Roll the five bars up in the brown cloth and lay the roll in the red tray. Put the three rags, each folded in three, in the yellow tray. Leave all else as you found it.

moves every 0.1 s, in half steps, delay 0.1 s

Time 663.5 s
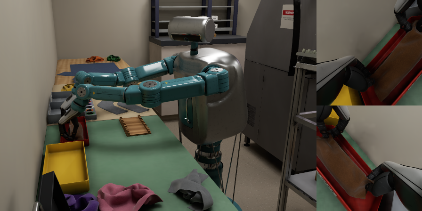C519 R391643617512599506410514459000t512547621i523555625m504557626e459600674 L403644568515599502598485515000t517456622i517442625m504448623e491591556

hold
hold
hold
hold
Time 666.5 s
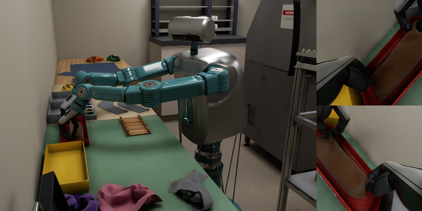C519 R391643617512599506410514459000t512547621i523555625m504557626e459600674 L403644568515599502598485515000t517456622i517442625m504448623e491591556

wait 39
R500500498
R498500499 L498502499
R496502499 L498504499
R494502499 L496504499499500502500
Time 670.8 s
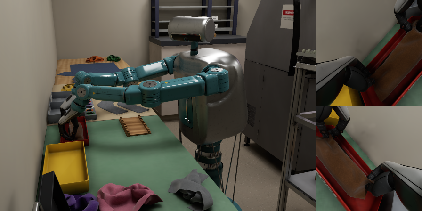C519 R391643617512599506410514459000t512547621i523555625m504557626e459600674 L403644568515599502598485515000t517456622i517442625m504448623e491591556

R493502498 L494506499
R493502498499500502500 L493508498500500502500
R491504498 L494508499501500504500
R492504500 L493506498
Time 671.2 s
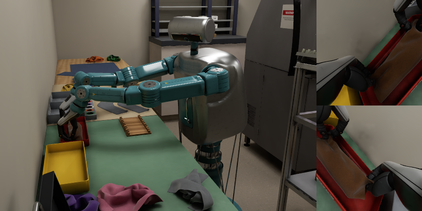C519 R389644617512599505410513459000t512547621i523555625m504557626e459599672 L402645568514599502598486515000t517456622i517442625m504448623e491591558

R495502497500500502500 L495504497
hold
hold
hold
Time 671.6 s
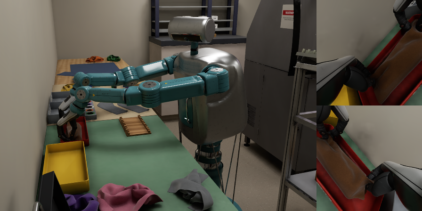C519 R388644616511599506410512459000t512547621i523555625m504557626e460599671 L401646568512599502598488515000t517456622i517442625m504448623e490592558

hold
hold
hold
hold
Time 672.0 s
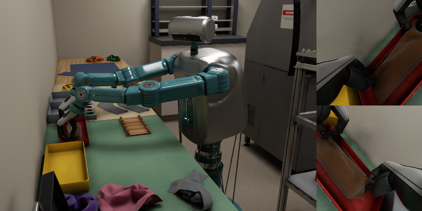C519 R388644617511599506410512459000t512547621i523555625m504557626e460599671 L401646568512599502598488515000t517456622i517442625m504448623e490592558

hold
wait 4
R500500500t506521489i497481491 L502502500499500502500t502477489i503522491m500505498
R502498501499500502500t505511495i498488495m500492496 L502502501t501487495i503516494m500501500
R504498501497500505500t504495501i498499499m500500498 L504502501499500504500t499501501i503506498m500496502
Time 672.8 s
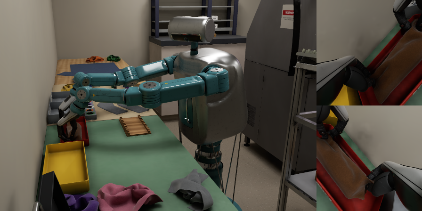C519 R388644617511599505410512459000t512547621i523555625m504557626e460599671 L401646568511599501598489515000t517456622i516442625m504448623e491592557

Rt503489503i499503500m500501499 L505500503t498509502i503500500m500493503
R502500500499500502500t504483503i498508500m500506499 L504498501501500504500t497512502i502497500m500491502
R504498499499500502500t503488502i499505500m500504500 L504498501i502497500
R504498501499500504500t501490501i500508500m500507500 L504498501499500504500t499507500i501495500m500493500
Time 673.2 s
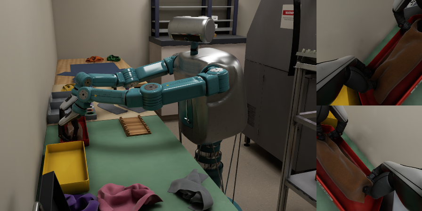C519 R389644617508600504409509459010t515534624i521560625m504560625e459601675 L402646568508600502598491515009t515466624i521441625m504441625e492593553

R502498501t499498500i500503500m500502500 Lt500502500i500498500
R502500501499500502500t499496500i500506500m500506500 L504500499499500502500t500503500i500495500m500493500
R502500501499500502500m500504500 L504498501501500504500m500493501
R502500500499500502500i500503500 L502500501500500502500
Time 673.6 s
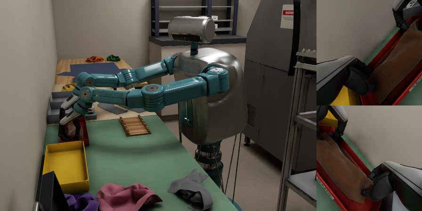C519 R390644617505600503409506459022t515528624i521566625m504565625e459603677 L403645568506600500599494515019t515470624i521437625m504435625e493594550

L500500500m500496501
hold
hold
R500498500 L500498500m500498500
R500494502 L500496500
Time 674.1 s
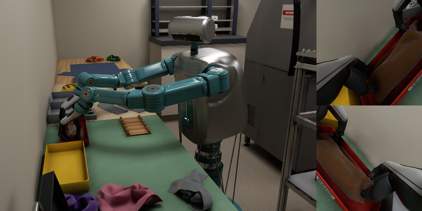C519 R390644617505600503409505459026t515527624i521568625m504567625e459604678 L403645568505600501599495515022t515471624i521435625m504433625e494594549

R500488502 L500490498m500499500
R500484502 L501484498m500500501
R500480502 L501478498m500502500
R500476502 L504476499m500503500
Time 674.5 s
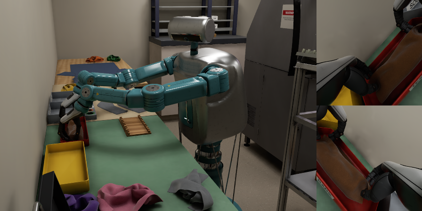C519 R390641617505600502409505459026t515527624i521568625m504567625e459603679 L403643568505600501599495515023t515471624i521435625m504432626e494593548

R503474503e494484510 L504474499
R505474505 L508474498
R510472506499500502500 L512470497500500502500
R514468507 L518466498499500504500e513480470
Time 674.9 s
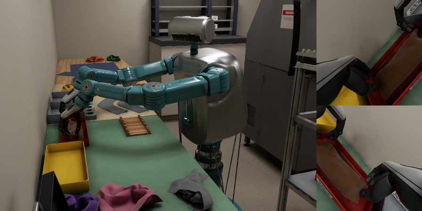C519 R391635618504600502409505459026t515527624i521568625m504567625e458601680 L404637568505600501599495515022t515471624i521435625m504434625e495591547

R519466510499500502500 L524462498499500504500
R523464509499500502500 L526460498501500504500
R521468509499500502500 L524462498501500504500
R518470508499500502500 L522466499499500502500
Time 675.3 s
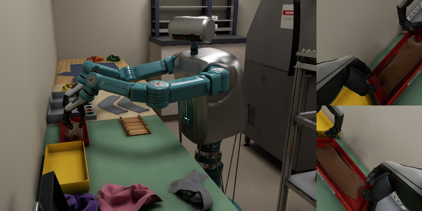C519 R395628620502600501409502459026t515527624i521568625m504567625e457600685 L409628567501600501599499516022t515471624i521435625m504435625e498587540

R514478507499500502500 L516478500
R507488504 L510488500500500500500
L504496499
L500498500
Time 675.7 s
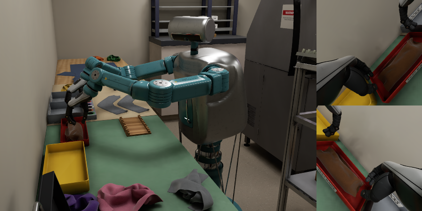C519 R397624621500600500409500459026t515527624i521568625m504567625e457600689 L412624567500600500599500516022t515471624i521435625m504435625e500585536

hold
hold
R506496499 L504498499
R512492499501498498500t500499500i500501500m500501500 L512492499500502498500t500502500i500498500m500498500
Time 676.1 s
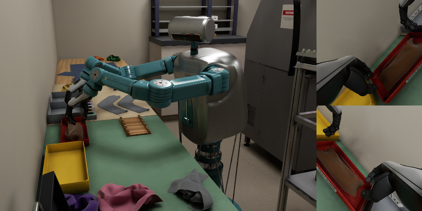C519 R397624621500600500409500459026t515527624i521568625m504567625e457600689 L412624567500600500599500516022t515471624i521435625m504435625e500585536

R523482503503498495500 L525482500501504496500
R536474504504498493500t500498500i500502500m500502500 L537474499502504491500t500503500i500497500m500497500
R546466501504496491500i500501500 L547466499502504489500
R551462500505496488500t500498500i500501500m500502500 L551462500501504487500t501503500i500498500m500498500
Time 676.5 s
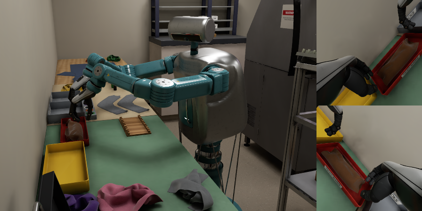C519 R403620621504600503410505457028t515525624i521569625m504569625e457599689 L419620567505600501599495513027t515474624i521432625m504432625e502583533

R550464502505496488500i500501500 L549464499501504487500i500498500m500498500
R544470502506496490500 L543470498502504489500
R529480501502496493500 L531480499502504491500t500501500
R516488500501498496500 L516488500
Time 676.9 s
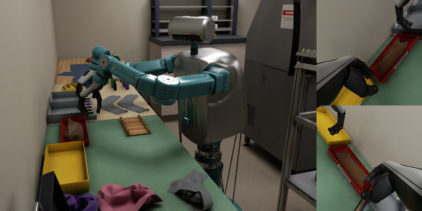C519 R414612622511599506412512455031t515524624i521570625m504570625e456596689 L429613567512599501599488510031t515476624i521430625m504430625e506580529

L506496501
R500498500
L500500500
hold
B500501500
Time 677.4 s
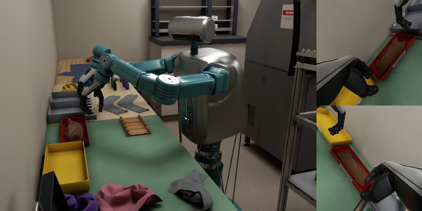C519 R415611622512599506412514454031t515524624i521570625m504570625e456595689 L430612567514599502599486509031t515476624i521430625m504430625e506579528

B500505500
B500513500
R501500498 B500522500
B500531500
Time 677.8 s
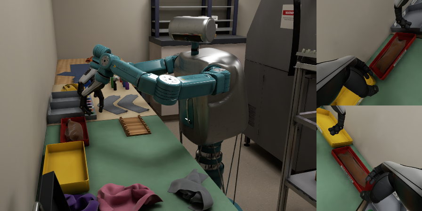C519 R416611619512599506412514454031t515524624i521570625m504570625e457595686 L431612563514599501599486509031t515476624i521430625m504430625e507579526

B500539500
B501546500
B501552500
B500557500
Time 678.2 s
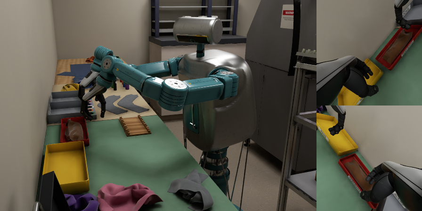C519 R421611601512599506412514454031t515524624i521570625m504570625e461595670 L436612546514599501599486509031t515476624i521430625m504430625e511579510

B500562500
B501565500
B501567501
B500567501
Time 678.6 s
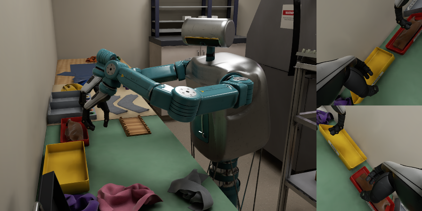C519 R428611574512599506412514454031t515524624i521570625m504570625e468595644 L444612518514599502599486509031t515476624i521430625m504430625e519579483

B500567500
B501565500
B501562500
B500558500
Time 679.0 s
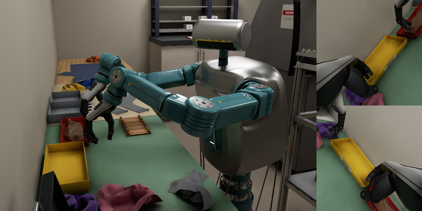C519 R436611545512599507412514454031t515524624i521570625m504570625e476595615 L452612489513599502599486510031t515476624i521430625m504430625e527579454

B500553500
B500547500
B500540500
B501532500
